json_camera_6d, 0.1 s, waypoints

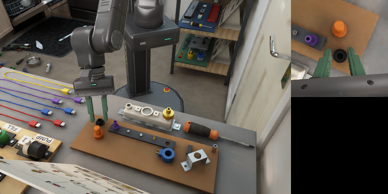R -141 61 655, 6 96 28, -99 9 -10, 28. Camera 527, 0 -74 -67
{"arm": {"position": [-0.141, 0.061, 0.655], "rotation": [0.123, 0.274, -0.954, -0.990, 0.095, -0.100], "gripper": 0.028}}

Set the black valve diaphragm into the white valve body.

{"arm": {"position": [-0.141, 0.065, 0.660], "rotation": [0.122, 0.276, -0.953, -0.991, 0.094, -0.100], "gripper": 0.028}}
